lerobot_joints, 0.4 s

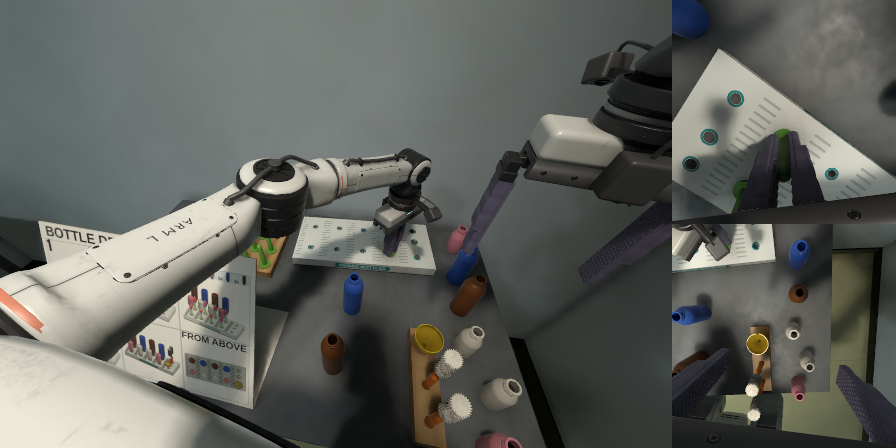R joints 99 34 -71 102 -77 111 -108, 417 -140 313, 0 0 -100, 0 -100 0, 128. L joints 82 -5 -101 31 95 -78 -84, 601 34 48, 0 0 -100, -86 51 0, 12. Torso joints 388. Base. Head 20 44. Camera 145 28 561, 68 25 -69, 34 -94 0
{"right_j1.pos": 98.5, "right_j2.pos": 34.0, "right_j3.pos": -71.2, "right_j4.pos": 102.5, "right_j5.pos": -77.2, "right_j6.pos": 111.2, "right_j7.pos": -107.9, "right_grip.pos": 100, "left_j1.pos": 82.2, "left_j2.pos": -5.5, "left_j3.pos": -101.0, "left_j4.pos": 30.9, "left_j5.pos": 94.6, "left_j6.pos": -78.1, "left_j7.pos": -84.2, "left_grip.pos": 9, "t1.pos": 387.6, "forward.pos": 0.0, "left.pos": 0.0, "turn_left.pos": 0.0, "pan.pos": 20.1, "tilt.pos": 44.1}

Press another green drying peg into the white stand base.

{"right_j1.pos": 98.6, "right_j2.pos": 34.1, "right_j3.pos": -71.2, "right_j4.pos": 102.5, "right_j5.pos": -77.1, "right_j6.pos": 111.2, "right_j7.pos": -107.8, "right_grip.pos": 100, "left_j1.pos": 82.6, "left_j2.pos": -4.8, "left_j3.pos": -100.7, "left_j4.pos": 32.5, "left_j5.pos": 94.5, "left_j6.pos": -78.3, "left_j7.pos": -83.5, "left_grip.pos": 0, "t1.pos": 387.2, "forward.pos": 0.0, "left.pos": 0.0, "turn_left.pos": 0.0, "pan.pos": 20.0, "tilt.pos": 44.1}
